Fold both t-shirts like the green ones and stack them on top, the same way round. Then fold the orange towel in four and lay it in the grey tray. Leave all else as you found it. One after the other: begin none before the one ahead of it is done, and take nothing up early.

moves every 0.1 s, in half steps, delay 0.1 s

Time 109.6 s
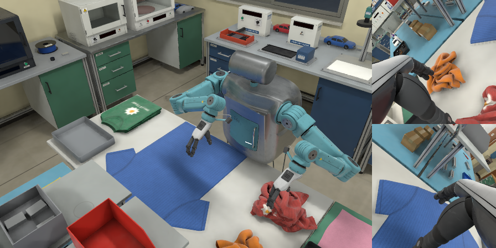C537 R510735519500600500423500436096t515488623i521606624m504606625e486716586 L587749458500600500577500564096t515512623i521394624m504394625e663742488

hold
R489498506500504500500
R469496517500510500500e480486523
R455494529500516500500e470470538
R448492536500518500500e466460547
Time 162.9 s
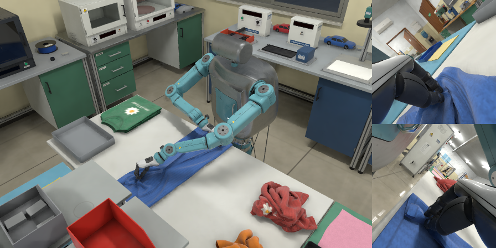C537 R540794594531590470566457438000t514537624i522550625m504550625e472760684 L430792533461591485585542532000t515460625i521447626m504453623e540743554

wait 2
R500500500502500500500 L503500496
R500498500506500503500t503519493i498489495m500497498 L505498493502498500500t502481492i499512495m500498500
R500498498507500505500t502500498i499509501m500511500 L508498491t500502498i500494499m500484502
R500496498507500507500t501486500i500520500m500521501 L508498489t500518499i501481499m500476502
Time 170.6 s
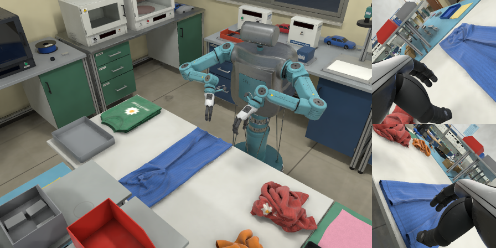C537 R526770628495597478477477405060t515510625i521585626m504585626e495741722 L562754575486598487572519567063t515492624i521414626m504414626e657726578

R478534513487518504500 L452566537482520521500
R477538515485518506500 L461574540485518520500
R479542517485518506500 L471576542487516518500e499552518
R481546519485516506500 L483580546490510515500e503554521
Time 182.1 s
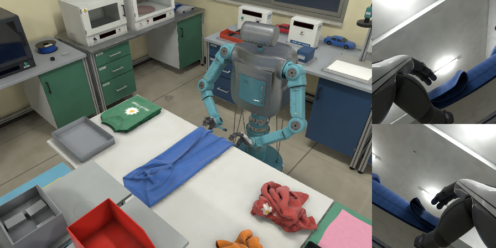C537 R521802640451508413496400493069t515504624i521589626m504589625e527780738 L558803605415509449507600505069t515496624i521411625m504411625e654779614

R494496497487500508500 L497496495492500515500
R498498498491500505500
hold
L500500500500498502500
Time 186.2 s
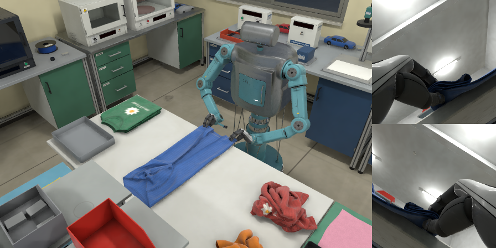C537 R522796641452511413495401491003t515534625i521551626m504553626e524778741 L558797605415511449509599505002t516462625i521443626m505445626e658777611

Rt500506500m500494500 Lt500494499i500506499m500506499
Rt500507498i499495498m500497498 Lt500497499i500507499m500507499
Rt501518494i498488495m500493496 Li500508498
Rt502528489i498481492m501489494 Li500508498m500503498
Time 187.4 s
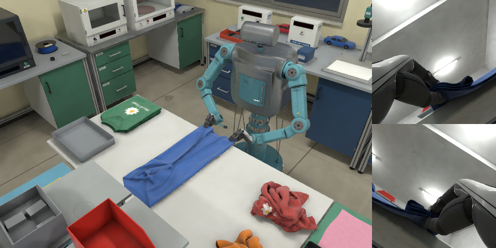C537 R522797641452511413495401491000t516535625i521549625m508551627e524778741 L558797605415511449509599505000t516463626i523448626m506449627e658777611

R500502500 L500504500
R500502500
R500502498
R500502498 L500502500
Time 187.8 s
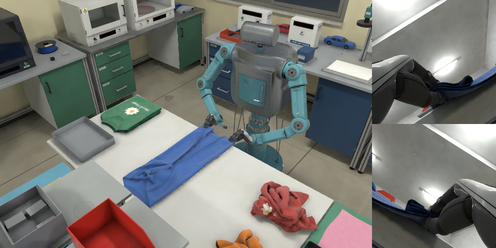C537 R522797641452511413495401491000t516535625i521549625m508551627e524778741 L558797605415510449509599505000t516463626i523448626m506449627e658777611

R500502500 L498504500
R500502500
R500504500 L500502500
hold
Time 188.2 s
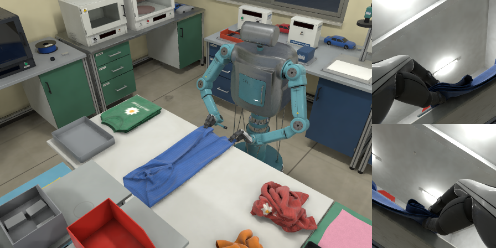C537 R522798640452511413495401491000t516535625i521549625m508551627e525778741 L558798605415511449509599505000t516463626i523448626m506449627e657777612

hold
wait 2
R498484498504500499500 L498484498505500497500
R495464495509500495500 L496464497508500491500
R493450495511500494500 L495450493508500489500e523476469
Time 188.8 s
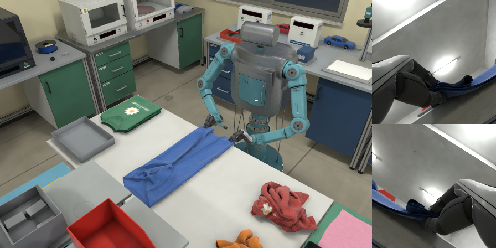C537 R522797640452512413494401490000t516535625i521549625m508551627e524778741 L558797605415512449510599506000t516463626i523448626m506449627e658777611

R493446493513500492500 L493446493508500487500
R491440491516500490500 L489440490508500485500
R488434488518500491500e469472517 L488434488511500483500
R484428485520500489500e468470511 L484428483511500482500
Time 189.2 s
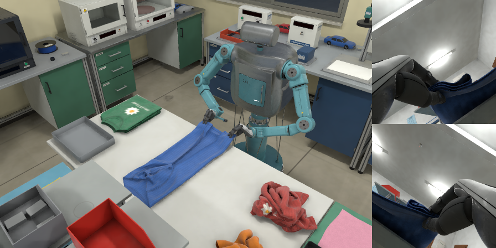C537 R520786639452524415488403479000t515535625i521549625m508551627e519774747 L556786604417524450520597512000t516463626i523448626m506449627e663771605

R481426481520500487500e469470505 L481426481514500478500
R477424476522500487500e466470495 L477426476514500478500
R474426474524500488500e462466482 L474428474514502476500
R471430469524500488500e460462471 L471430469514502476500
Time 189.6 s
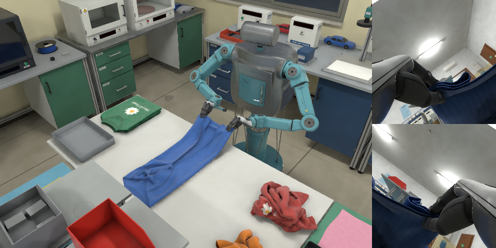C537 R516771635455541420480409465000t515535625i521549625m508551627e512767748 L552771600422541453534591522000t516463626i523449626m506449627e665765599

R469436467523500485500e459458463 L469434469514500476500
R467442466522500487500e458456457 L467442466514500478500
R465446464522500487500e461452453 L463446464513500480500
R464450462520500487500 L462452461511500480500
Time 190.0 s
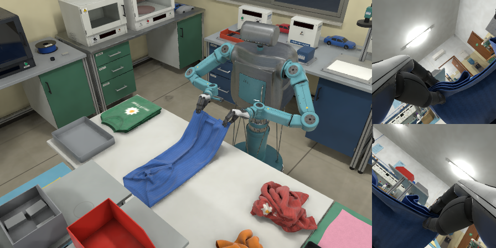C537 R510758628460557429472418450000t515535625i521549625m508551627e503758740 L546758593430558458549582530000t516463626i523449626m506449627e659755590

R462454459518500489500 L462454461511500482500
R464462462518500491500 L463462464511500482500
R465466464516500490500 L465466464511500483500e463448478
R469472467513498492500 L469472467508500487500
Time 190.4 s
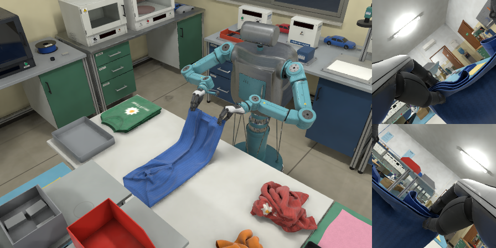C537 R502748620465570438466428439000t515535625i521549625m508551627e497749730 L538748585439570463560571536000t516463626i523449626m506449627e650745584

R472476473511500494500 L474478472508500489500
R484486485507500495500 L484488483
R495496495
L500498500
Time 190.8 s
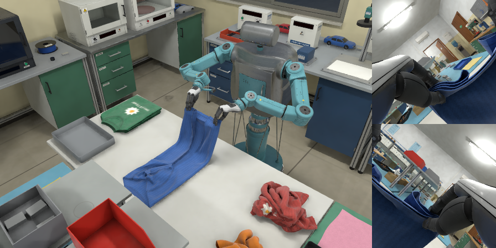C537 R497744615468576444463436433000t515535625i521549625m508551627e495742724 L533744579445577467565564540000t516463626i523449626m506449627e644738582

R500500500
hold
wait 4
B501500500
B505500500
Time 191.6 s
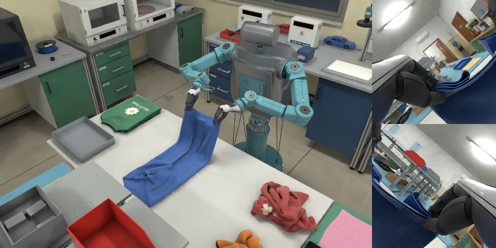C537 R497744614469576444463436433000t515535625i521549625m508551627e495742724 L533744579445577467565564540000t516463626i523449626m506449627e644738582

B514500500
B526500500
L496504497500500498500 B538499500
B547499500
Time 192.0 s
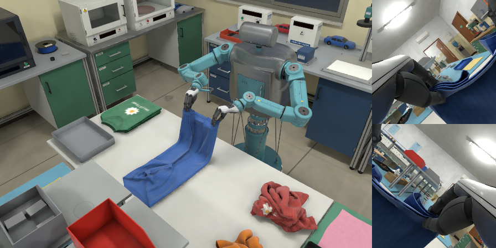C537 R493743610469576444463435433000t515535625i521549625m508551627e491742720 L529744575444576467565565540000t516463626i523449626m506449627e640738577

B554499500
B560499500
B563499500
B564499500
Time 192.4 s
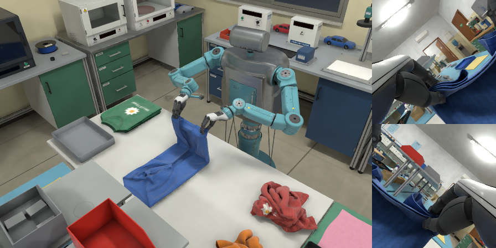C537 R477744594469576444463435433000t515535625i521549625m508551627e475742703 L513744559445577467566564540000t516463626i523449626m506449627e623737561

B563499500
B559500500
B554500500
B546499500
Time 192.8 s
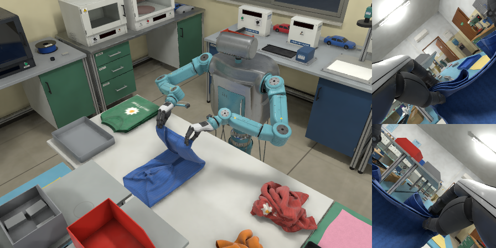C537 R457744573469577444463436433000t515535625i521549625m508551627e455742683 L493744538445577467566564540000t516463626i523449626m506449627e604737541

B537499500
L502498502 B526500500
B515500500
hold
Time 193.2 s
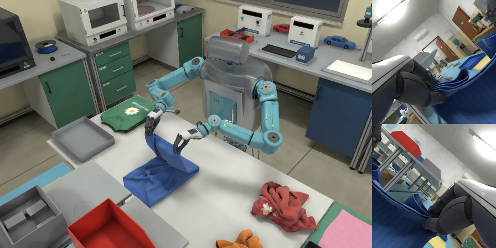C537 R445744561469577444463436433000t515535625i521549625m508551627e443742671 L481744526445577467566564540000t516463626i523449626m506449627e592737528

hold
hold
hold
hold
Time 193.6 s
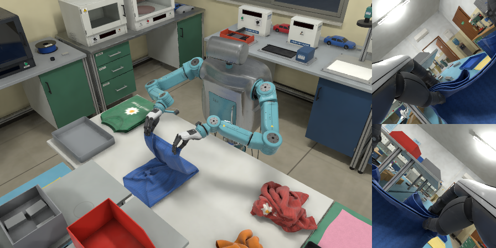C537 R445744561469576444463435433000t515535625i521549625m508551627e443742670 L481744526445577467566564540000t516463626i523449626m506449627e592737528

hold
hold
hold
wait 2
R493508493504500499500 L493508493503500496500
